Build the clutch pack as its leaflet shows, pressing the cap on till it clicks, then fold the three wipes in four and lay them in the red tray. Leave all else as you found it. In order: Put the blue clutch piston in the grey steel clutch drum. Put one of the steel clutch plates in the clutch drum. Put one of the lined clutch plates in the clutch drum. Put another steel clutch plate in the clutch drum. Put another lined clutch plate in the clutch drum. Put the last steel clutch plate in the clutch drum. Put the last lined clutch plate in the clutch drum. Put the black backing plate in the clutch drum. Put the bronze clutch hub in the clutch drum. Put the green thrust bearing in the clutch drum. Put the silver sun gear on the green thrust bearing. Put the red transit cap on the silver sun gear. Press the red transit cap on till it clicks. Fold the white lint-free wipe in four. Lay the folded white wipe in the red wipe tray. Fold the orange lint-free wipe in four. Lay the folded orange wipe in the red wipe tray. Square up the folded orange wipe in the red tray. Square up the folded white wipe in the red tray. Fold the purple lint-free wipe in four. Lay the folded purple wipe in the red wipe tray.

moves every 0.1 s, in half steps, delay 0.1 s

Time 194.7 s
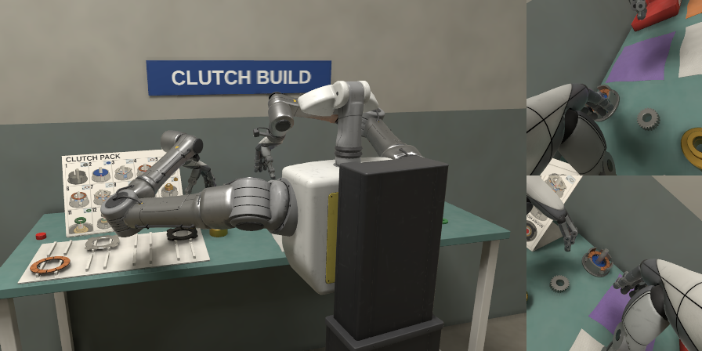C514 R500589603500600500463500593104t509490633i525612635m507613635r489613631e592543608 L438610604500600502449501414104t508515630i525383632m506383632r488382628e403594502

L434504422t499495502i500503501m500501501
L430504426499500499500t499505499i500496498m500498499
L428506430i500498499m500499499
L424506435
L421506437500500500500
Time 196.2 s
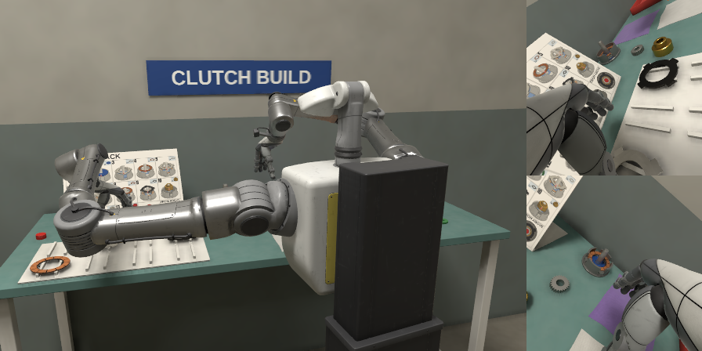C514 R500589603500600500463500593104t509490633i525612635m507613635r489613631e592543608 L372619561503600504449505414104t508515630i525382632m506382632r488382628e397588464

L472550485
L492546494
L503534497
L504518499
L504506499
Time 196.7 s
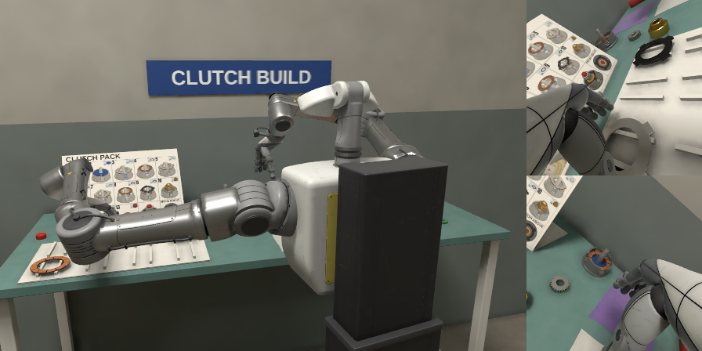C514 R500589603500600500463500593104t509490633i525612635m507613635r489613631e592543608 L367630558503600504449504414104t508515630i525382632m506382632r488382628e398592465

hold
hold
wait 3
L504498502
hold
hold
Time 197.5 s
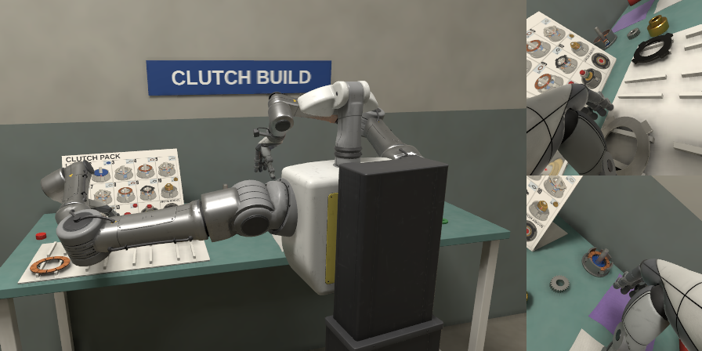C514 R500589603500600500463500593104t509490633i525612635m507613635r489613631e592543608 L367631559502600503449504414104t508515630i525382632m506382632r488382628e398593465

hold
Li502485493m499491499r497488496
Li502484492r497486495
Li502484491m500492499r497487495
Lm500494499r499491496
Lm500494500r499493497
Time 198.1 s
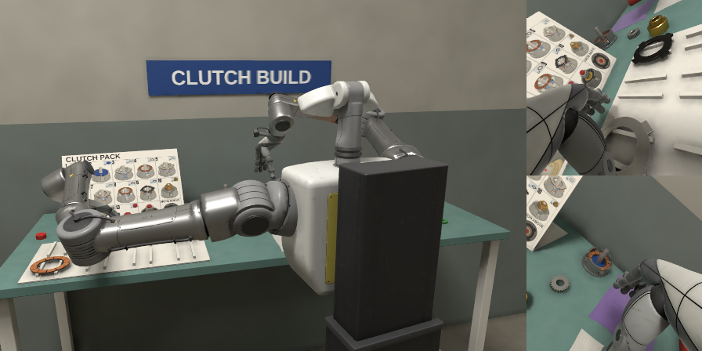C514 R500589603500600500463500593104t509490633i525612635m507613635r489613631e592543608 L367631559502600503449504414104t508515630i527365623m506373632r485367623e398593465

Lm500495499r500495497
Lm500495499
hold
Lm500498500
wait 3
L501500499
L501502499
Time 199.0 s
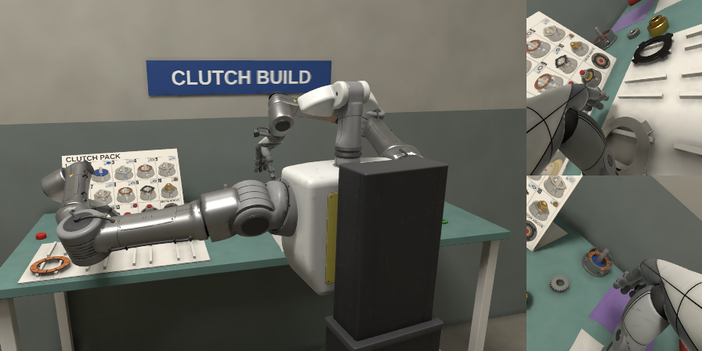C514 R500589603500600500463500593104t509490633i525612635m507613635r489613631e592543608 L367631559502600503449504414104t508515630i527363622m506365631r485361620e398593465

L501506499
L503510497
L503514500
L503514500
L501512499
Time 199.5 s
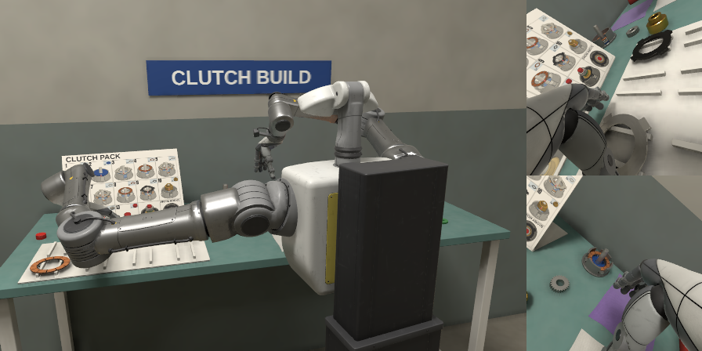C514 R500589603500600500463500593104t509490633i525612635m507613635r489613631e592543608 L367634559502600503449504414104t508515630i527363622m506365631r485361620e398595465

L501510499
L501508499
L501504499
hold
L503498497
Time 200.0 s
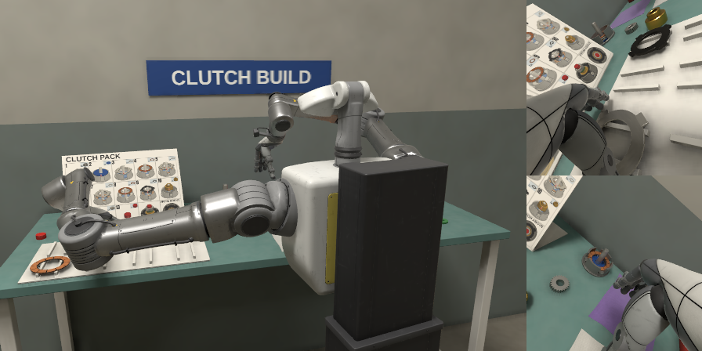C514 R500589603500600500463500593104t509490633i525612635m507613635r489613631e592543608 L366637559502600503449504414104t508515630i527363622m506365631r485361620e398596465

hold
hold
hold
L503498500m501516505
Lm501518506
Lm501518505
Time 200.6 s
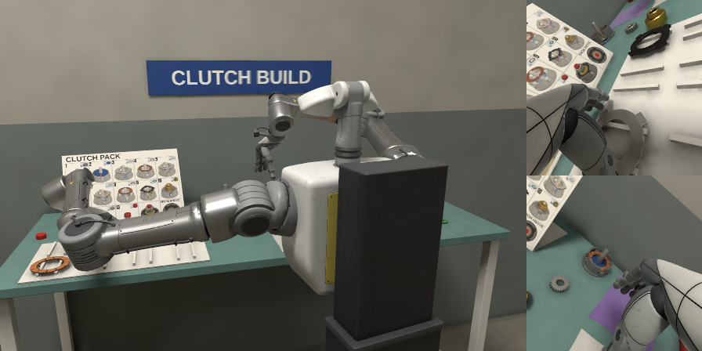C514 R500589603500600500463500593104t509490633i525612635m507613635r489613631e592543608 L366637559502600503449504414104t508515630i527363622m506373634r485361620e399596465

Lm501518503
Lm501518503
Lm501518502
Lm500518502
Lm500518502
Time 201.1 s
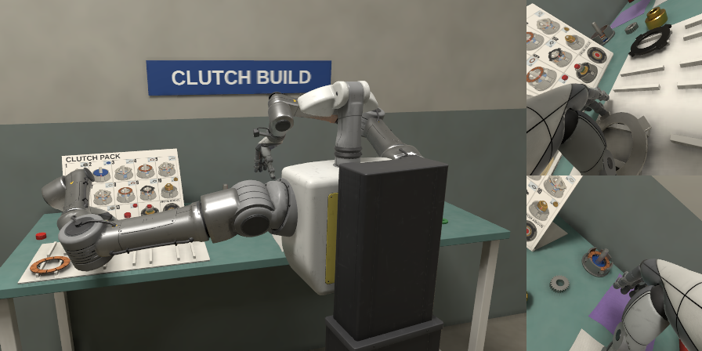C514 R500589603500600500463500593104t509490633i525612635m507613635r489613631e592543608 L366637559502600504449504414104t507522627i527363622m508386637r485361620e399596465

Lt501492503m499516501
Lt501491504
hold
hold
hold
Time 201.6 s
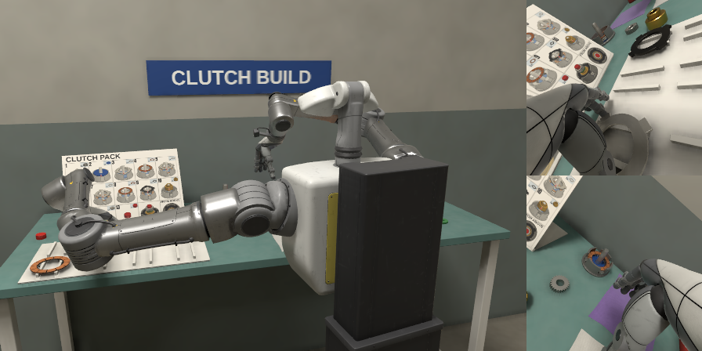C514 R500589603500600500463500593104t509490633i525612635m507613635r489613631e592543608 L367637559503600504449505414104t507524627i527363622m508388637r485361620e399596465

L503496497
L503494497
L501490499
L503486500
L504484499
L504484499
L503482497
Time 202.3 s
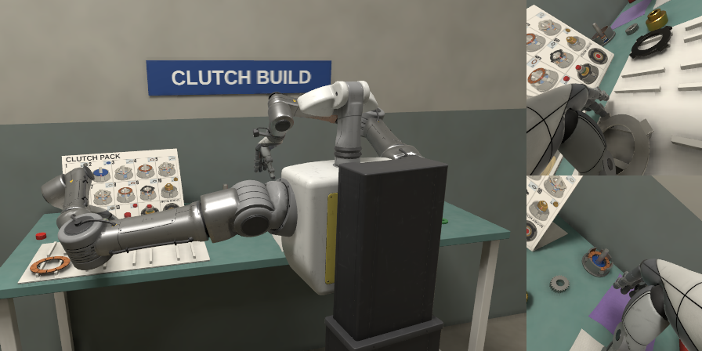C514 R500589603500600500463500593104t509490633i525612635m507613635r489613631e592543608 L366636559502600503449504414104t507524627i527363622m507389637r485361620e398595465

L501484499
L503488500
L503490500
L503490497
hold
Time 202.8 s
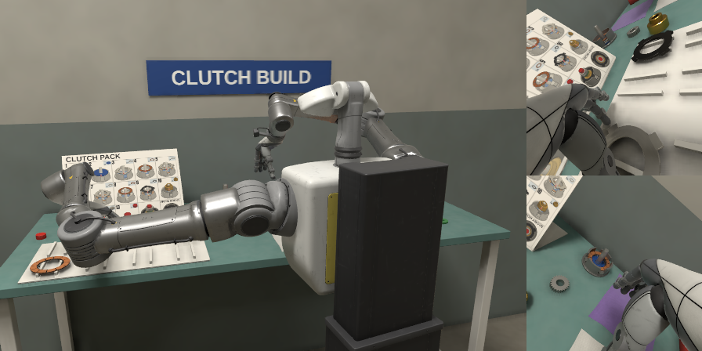C514 R500589603500600500463500593104t509490633i525612635m507613635r489613631e592543608 L366633559502600503449504414104t508514631i527363622m507402638r485361620e398594465

hold
L503496500
hold
hold
hold
L502498496t499508495i498521511m499489497r504524510
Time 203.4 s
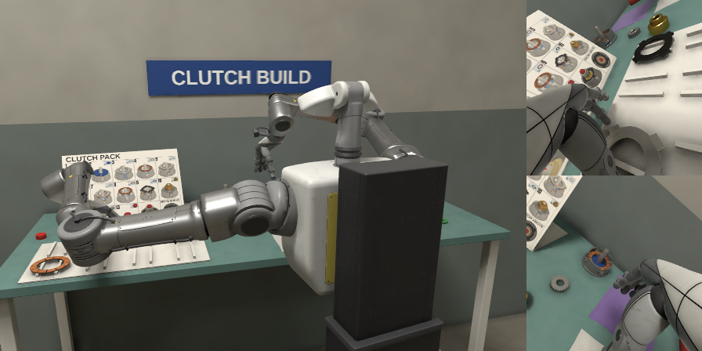C514 R500589603500600500463500593104t509490633i525612635m507613635r489613631e592543608 L366632559502600503449504414104t508514631i527363622m507402638r485361620e398593466

L502498493t500505497i498525513r504525511
L499496490t500500499i498524511
L496494490500502500500t501493504i499509504r500508503
L495494486499504501500t501490505i500504501r500505501
L492496483t501493503i500502500r500505501
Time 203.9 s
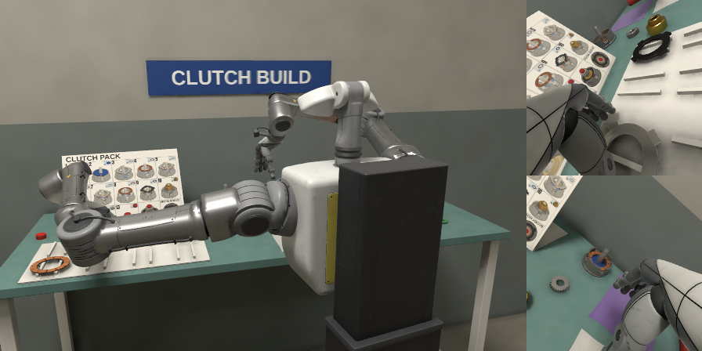C514 R500589603500600500463500593104t509490633i525612635m507613635r489613631e592543608 L365632557502600503448504414104t508514631i525389635m506391635r489386631e398593465

L491496481499502501500t499493501i500509502m500504501
L491494481499504501500t500503499i500501500m500500501
L492494483t500500501m500499500
L495496486499502501500t500498501m500499500r500501500
L499498490t501496501m500499499
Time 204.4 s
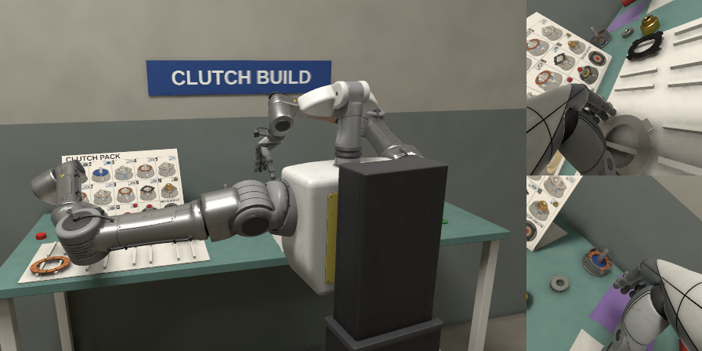C514 R500589603500600500463500593104t509490633i525612635m507613635r489613631e592543608 L362631552501600502446502416101t509509633i525392635m506392635r489391632e398592464

L500496494
hold
hold
hold
L503498497i501484494m500485497r498485496
Li501483494m500482496r496483495
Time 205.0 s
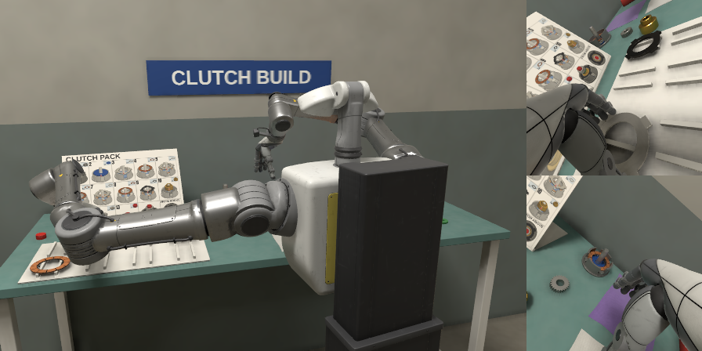C514 R500589603500600500463500593104t509490633i525612635m507613635r489613631e592543608 L362631552501600502446502416102t509506633i525388634m506388634r488388631e398591464

Li501483493m500482495r497483494
Li501487493m500489497r498484492
Li501490494m500492499r499486492
Li501490493m500494499r499489494
Li501491493m500495499r499493496
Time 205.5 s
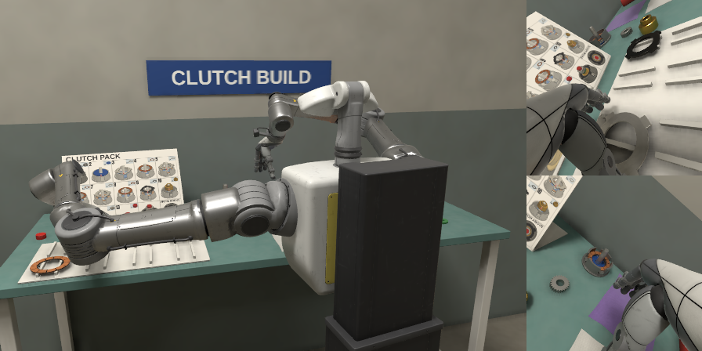C514 R500589603500600500463500593104t509490633i525612635m507613635r489613631e592543608 L362631552501600502446502416104t509507633i527365623m506366630r485361620e398591463

Li500494495m499494498r499495498
hold
Lm500495499r500499499
hold
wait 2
L503500500
